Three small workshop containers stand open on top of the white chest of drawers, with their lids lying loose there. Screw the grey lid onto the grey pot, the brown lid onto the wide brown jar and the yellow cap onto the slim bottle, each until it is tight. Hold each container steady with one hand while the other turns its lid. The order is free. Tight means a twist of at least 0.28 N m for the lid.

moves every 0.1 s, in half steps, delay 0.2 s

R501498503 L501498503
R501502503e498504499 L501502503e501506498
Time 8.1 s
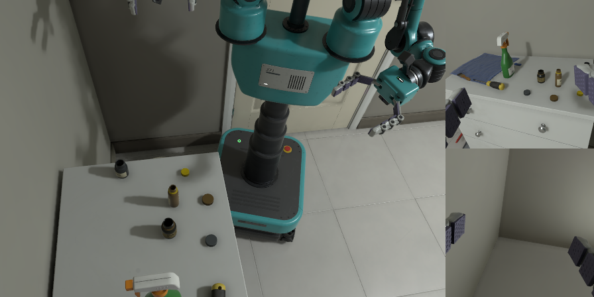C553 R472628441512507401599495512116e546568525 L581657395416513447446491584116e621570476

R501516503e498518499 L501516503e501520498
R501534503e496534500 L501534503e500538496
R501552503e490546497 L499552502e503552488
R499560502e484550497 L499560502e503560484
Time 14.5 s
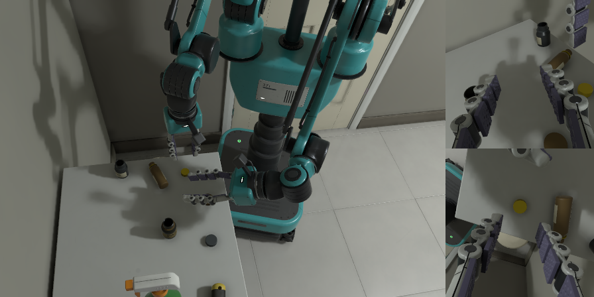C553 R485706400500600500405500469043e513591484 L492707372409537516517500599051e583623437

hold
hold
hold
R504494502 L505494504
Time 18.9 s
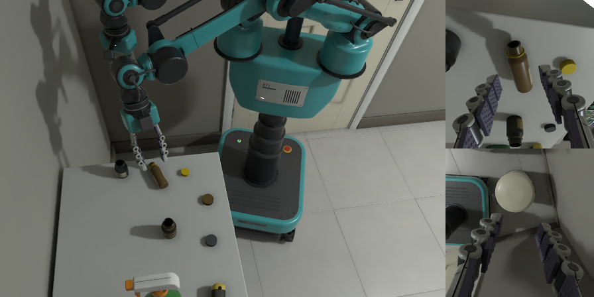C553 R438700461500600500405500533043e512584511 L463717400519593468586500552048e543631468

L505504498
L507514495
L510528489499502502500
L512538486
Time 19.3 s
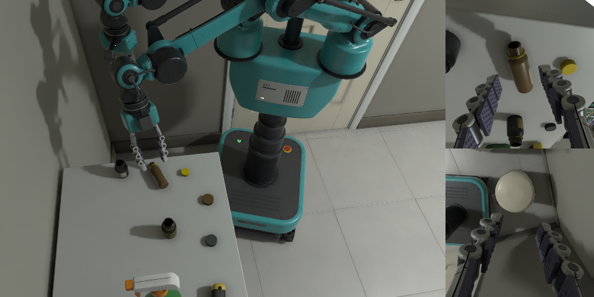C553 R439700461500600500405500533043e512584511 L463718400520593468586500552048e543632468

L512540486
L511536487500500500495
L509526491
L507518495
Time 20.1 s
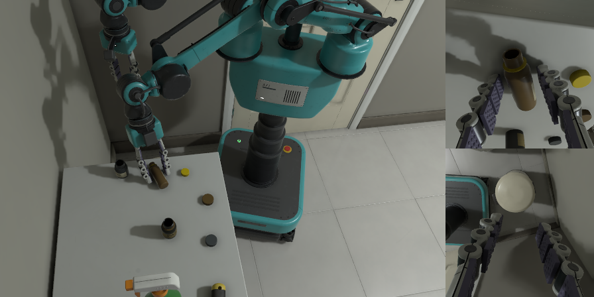C553 R439700461500600500405500533043e512584511 L466728396519593468586500551043e542636466

L502498501500500500460
L502498501500500500460
L502498501499500502490
L502498501499500502473
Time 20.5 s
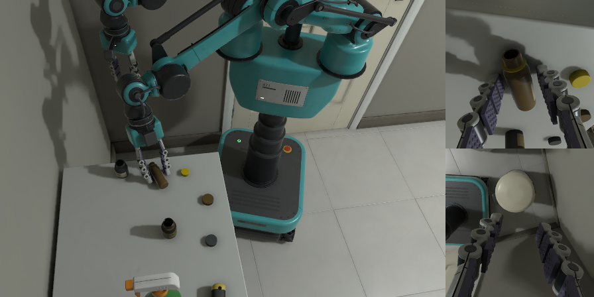C553 R439700461500600500405500533043e512584511 L466728396519593468586500551034e542636466

hold
hold
L504498502500500500500
hold
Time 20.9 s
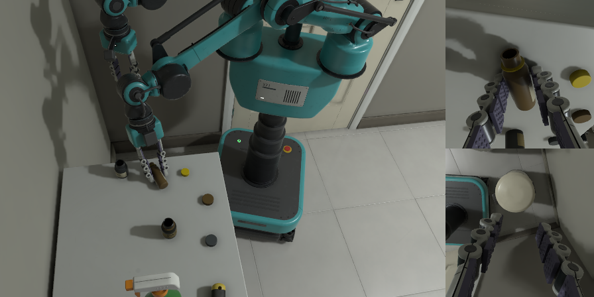C553 R439700461500600500405500533043e512584511 L466728396519593468586501551026e542636466

hold
hold
R504496502
L502496501502500501500
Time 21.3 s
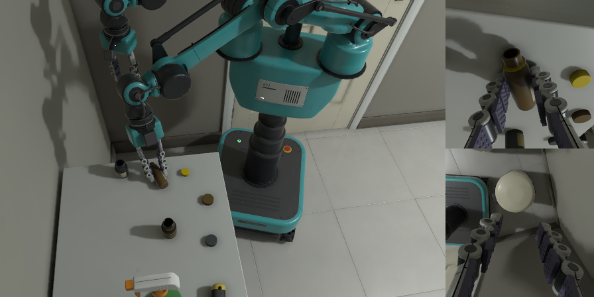C553 R438700461500600500405500533043e512584511 L466728396519593468586500551026e542636466

L502494501505498504500
L502488501509496509500
L501478503515494514500
L503470504522492520500
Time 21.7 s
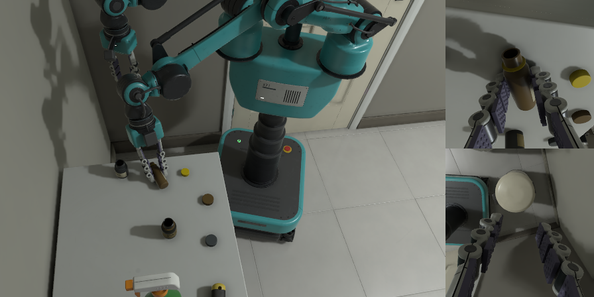C553 R439700461500600500405500533043e512584511 L466728396518593469586501552026e542636466

L503464504526488524500
L504466500530486530500
L508470493529482532500
L512476488531482533500
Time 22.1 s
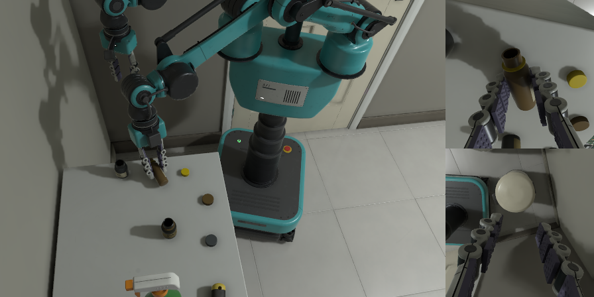C553 R439700461500600500405500533043e512584511 L466724397509598481583503556026e545632463

L518482482529480532500
R505498498 L522486477529478532500
R512500490499496502500 L524490474528478534500
R520504477499492502500 L522492473526476533500
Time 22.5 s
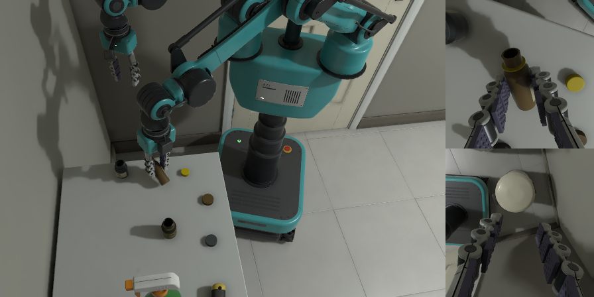C553 R439700461500600500405500533043e512584511 L467721394492600498575507566026e552627459

R535510459500486500500 L525494472525476535500
R549516442500480500500 L523492471525476535500
R561522425500474500500 L523492471524476536500
R568524415498470499500 L523492471523478536500
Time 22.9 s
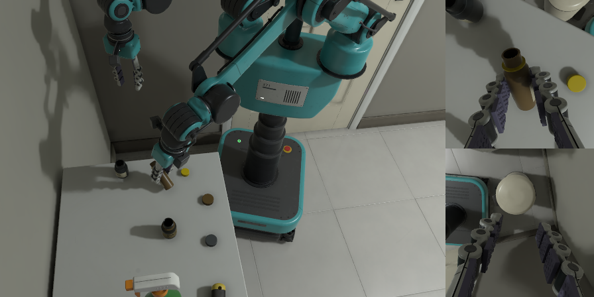C553 R442701456500600500404500528043e512584510 L471720390473596511564510576026e559624453

R573526411498468499500 L525492472523478536500
R574528409498468499500 L525492472523478536500
R574528407500468500500 L525492472522476537500
R574528407498470499500 L523492471520476537500
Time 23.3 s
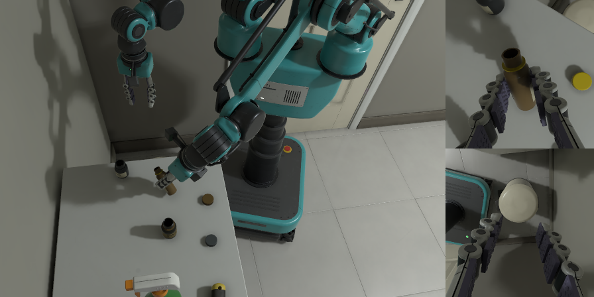C553 R453706442500600500401500511043e511585505 L474719385452586518551510585026e565623448

R574528407498470499500 L523492471520476537500
R576528408498472499500 L523492471520478537500
R576528408498472499500 L523492471519478538500
R576528408498474499500 L521496475519480538500
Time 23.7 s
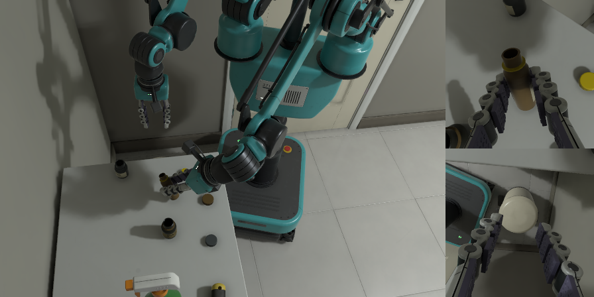C553 R464711426500600500400500494043e509587496 L478718380433572520537509593026e571623444

R574526407498474499500 L519502480519482538500
R569524414498476499500 L513510486518484536500
R563522422498478499500 L508516493515486532500
R551518438498484499500 L505516498514490527500
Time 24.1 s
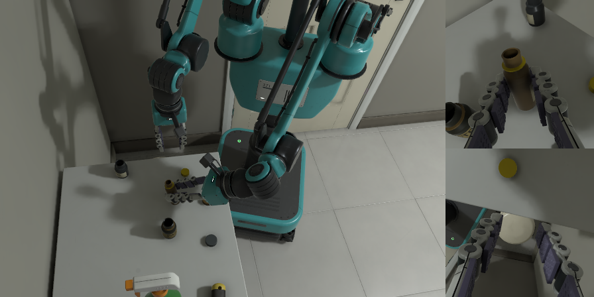C553 R476716411499600500402499479043e509591486 L480719375417553518524505597025e575627438

R537512456500488500500 L504512502510492521500
R524506474 L504506502
hold
R506498496498498499500
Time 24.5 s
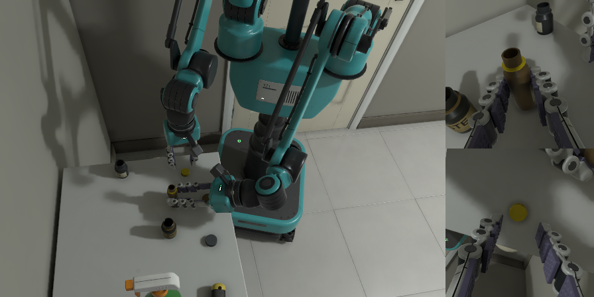C553 R484720400499600500405500469043e510595477 L481722374409539516518500598025e576633434

L501500503500500500500
hold
hold
R501504503
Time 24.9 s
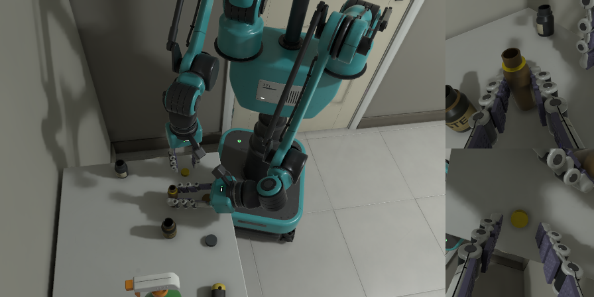C553 R485720399500600500405500468043e511595476 L481722374408537516517500599025e576635434

R501512503
R501522503
R502528501
R504530502502502501500
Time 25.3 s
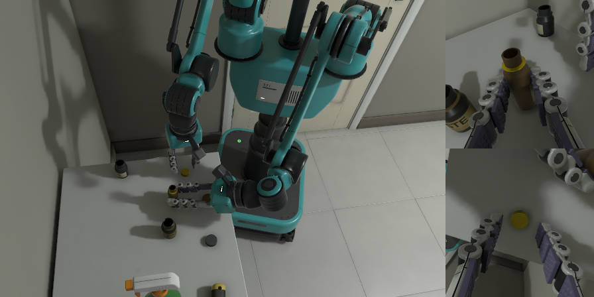C553 R485722399500600499405500468043e510596476 L481722374408537516517500599025e576635433

R502528501502502501495
R503522504
R501514503500500500500
R501508503
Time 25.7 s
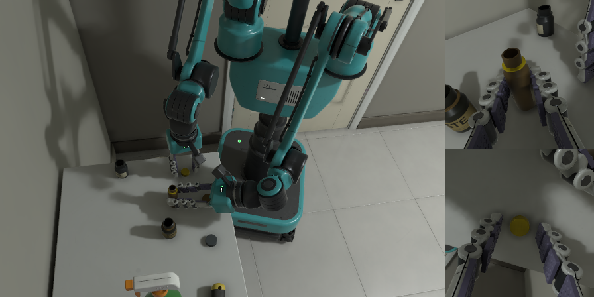C553 R485727399500600500405500469042e509598472 L481722374408537516517500599025e576635433

R502502501
hold
R502498501500500500490
R502498501500500500490
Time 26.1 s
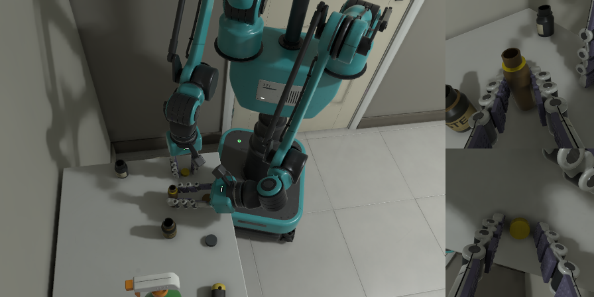C553 R485729399500600500405500469038e509599471 L481722374408537516517500599025e576635433

R502498501500500500490
R502498501500500500490
R502498501500500500490
R502498501500500500490
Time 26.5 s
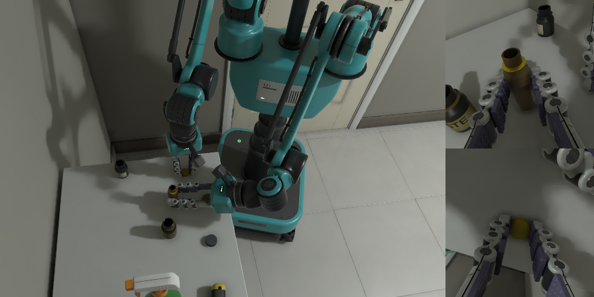C553 R485729399500600500405500469023e509599471 L481722374408537516517500599025e576635433

R502498501500500500490
hold
R502494501500498500500
R502484501500496500500
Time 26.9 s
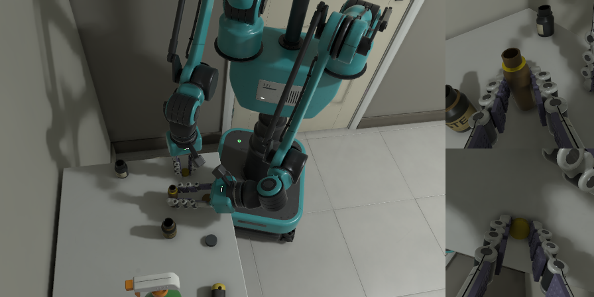C553 R485729399500600500405500469022e509599471 L481722374408537516517500599025e576635433

R501466498500490500500
R500446496500482500500
R498424486499474502500
R495408478499468502500
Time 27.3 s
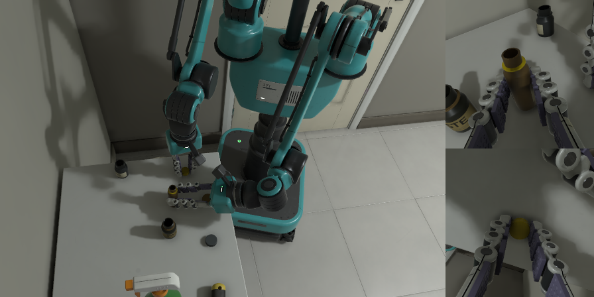C553 R485726399500600500406500466022e509598472 L481722374408537516517500599025e576635433

R493402463500462500500
R489408450500460500500
R486424433498458499500
R482444418497460501500
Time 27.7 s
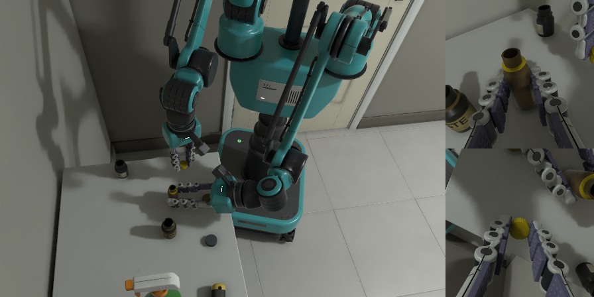C553 R484712395500600501414500449022e511594477 L481722374408536516517500599025e576635433

R482464415497462501500
R484480423499468502500
R489492441500474500500
R494498462500482500500
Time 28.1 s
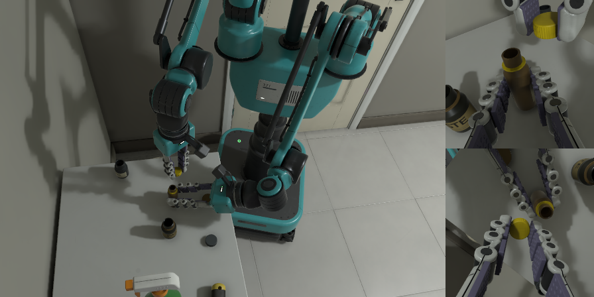C553 R481703382500600500428500431022e511597474 L481722374408537516517500599025e576635433

R497502479498478499500
R500500491497464501500
R501498498497438501500
R502496501500410500500
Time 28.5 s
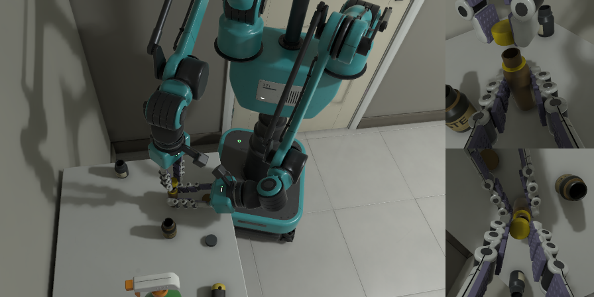C553 R479703375500600500437500422022e509601469 L481722374408537516517500599025e576635433

R502496501500390500500
R502496501500380500500
R501498503500386500500
R503498504500402500500
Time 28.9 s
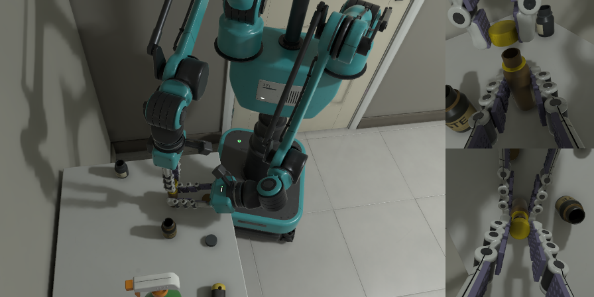C553 R479703375500600500483500401022e509601468 L481722374408537516517500599025e576635433

R503496504500430500500
R502496501500460500500
R502496501
hold
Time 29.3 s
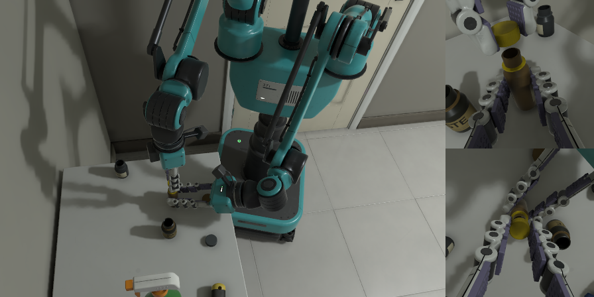C553 R479703375500600500535500406022e509601469 L481722374408537516517500599025e576635433

hold
hold
R502500501
R502506501
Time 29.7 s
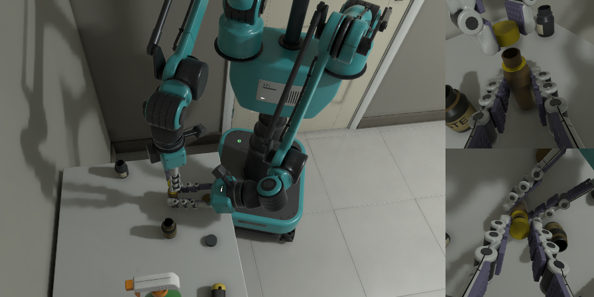C553 R479703375500600500539500408022e509601468 L481722374408537516517500599025e576635433

R501512503
R501516503
R501516503
R502516501
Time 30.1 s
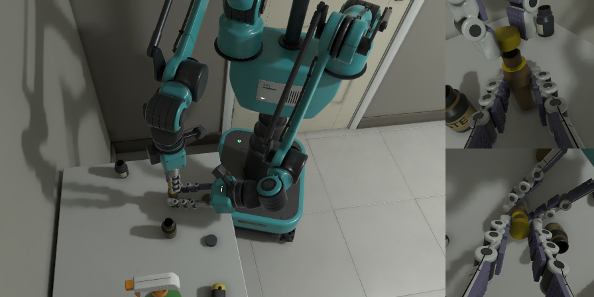C553 R479705375500600500539500408022e509601468 L481722374408537516517500599025e576635433

R502514501
R502510501
R502506501
hold
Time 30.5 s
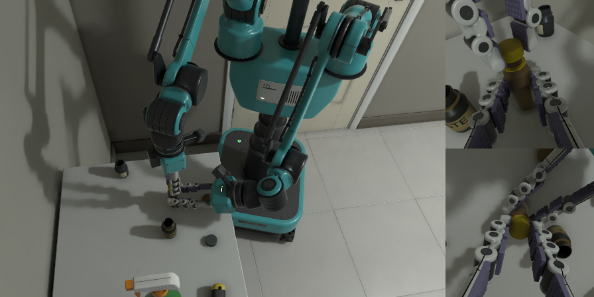C553 R479708375500600500539500408022e508602467 L481722374408537516517500599025e576635433

hold
R502500501500520500500
R502500501500542500500
R502500501500574500500
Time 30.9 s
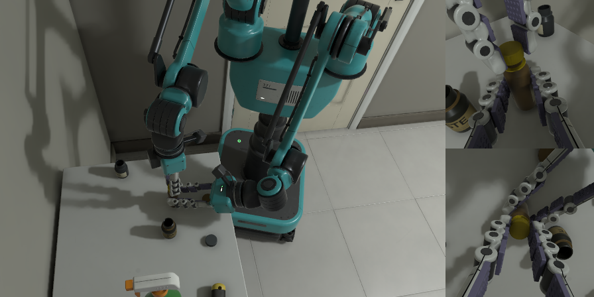C553 R479709375500600500538500408022e508602466 L481722374408537516517500599025e576635433

R502500501500600500500
R502500501500622500500
R502500501500634500500
R502500501500642500500
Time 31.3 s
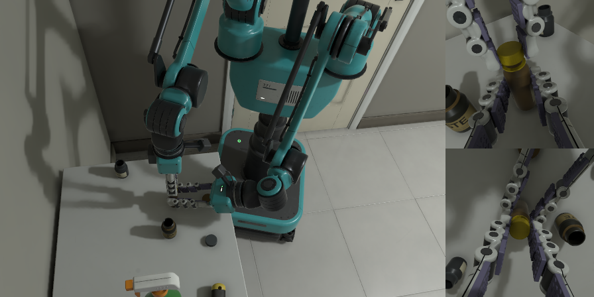C553 R479709375500600500497500400022e508603466 L481722374408537516517500599025e576635433

R502500501500644500500
R502500501500646500500
R502500501499646502500
R504500502499646502500
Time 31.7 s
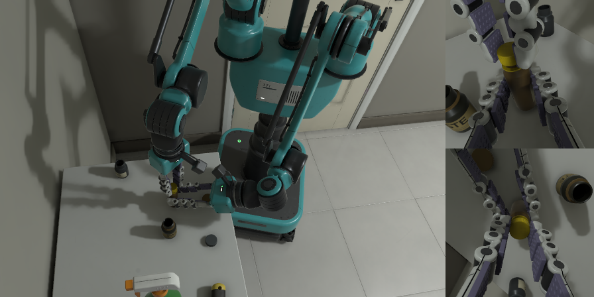C553 R479709375500600500427500432022e508603466 L481722374408537516517500599025e576635434

R504500502500646500500
R502500501498646499500
R502500501498648499500
R502500501500648500500
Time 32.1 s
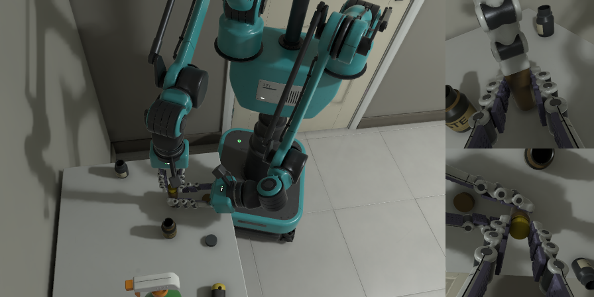C553 R479709375499600500400499508022e508603466 L481722374408536516517500599025e576635433

R504500502500646500500
R504500502500646500500
R504500502498646499500
R504500502498646499500
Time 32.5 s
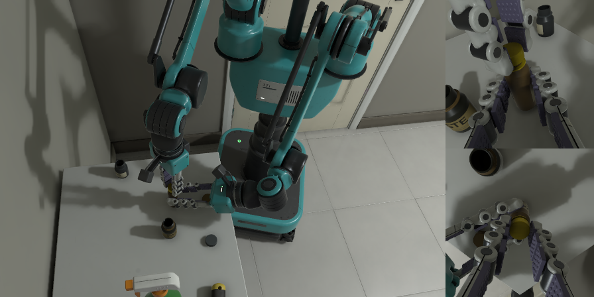C553 R479709375500600500438499579022e508603466 L481722374408536516517500599025e576635433

R504500502498646499500
R504500502500646500500
R504500502500644500500
R504500502500634500500
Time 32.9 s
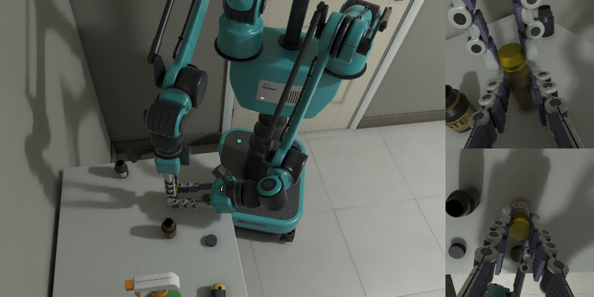C553 R479709375500600500516500599022e508603466 L481722374408537516517500599025e576635433

R504500502498618499500
R504500502498596499500
R504500502500576500500
R502500501500558500500
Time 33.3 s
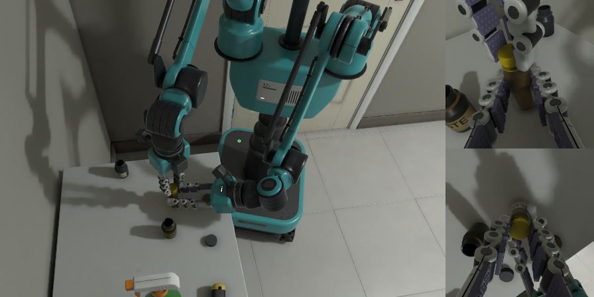C553 R479709375500600500578500562022e508603466 L481722374408537516517500599025e576635433

R502500501500544500500
hold
hold
R502500501500510500500
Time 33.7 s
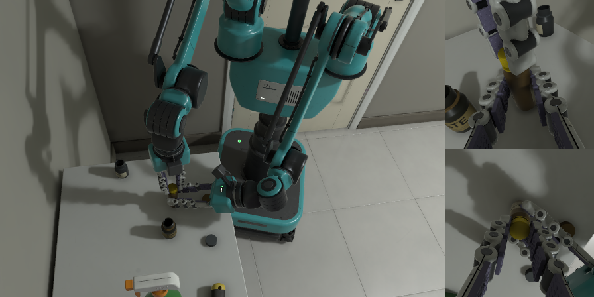C553 R479709375500600500594500535022e508603466 L481722375408537517518500598026e576635433

hold
hold
hold
R502496501500500500500 L502496501500500500500
